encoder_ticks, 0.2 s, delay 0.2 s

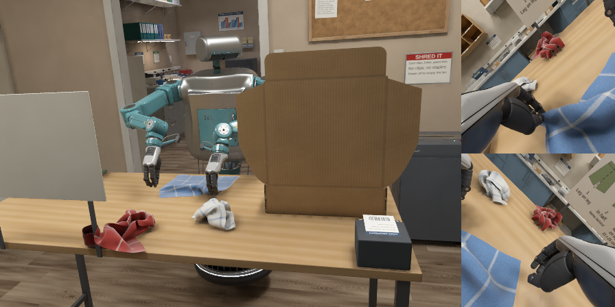R joints 85 22 -83 77 45 -67 60, 653 -106 52, 0 0 -100, 100 1 0, 10, tips 15 35 124, 22 60 125, 4 59 125. L joints 85 26 -89 80 41 -62 68, 654 131 27, 6 0 -100, -100 -3 -6, 0, tips 14 -49 120, 21 -56 125, 3 -54 123. Torso joints 256. Base. Camera 1922 568 536, -93 -27 -27, -26 96 -7
3012,2303,1109,2920,2559,1282,2726,10,15,35,124,22,60,125,4,59,125,3013,2348,1034,2955,2510,1342,2821,0,14,-49,120,21,-56,125,3,-54,123,256,0,0,2048

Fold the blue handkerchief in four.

3003,2293,1108,2893,2553,1301,2718,41,15,19,124,21,75,125,4,75,125,3005,2339,1033,2930,2504,1357,2816,0,19,-72,106,19,-33,113,4,-44,119,255,0,0,2048
